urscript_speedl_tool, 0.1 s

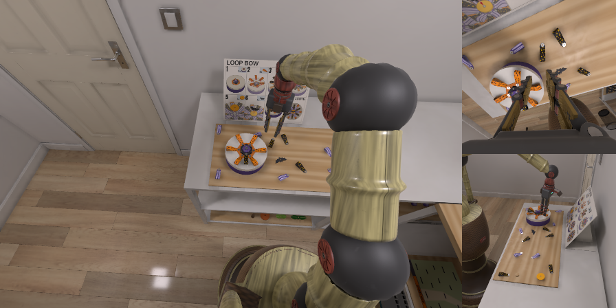R 177 697 530, -4 99 -14, 93 -1 -36, 32. Base. Camera 849, 0 86 50, 100 0 0

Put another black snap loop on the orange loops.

speedl(in_tool([0.088, 0.037, 0.202, 0.05, 0.41, 0.15]), a=5)
rq_move(193)
set_base([0.000, 0.000, 0.00])
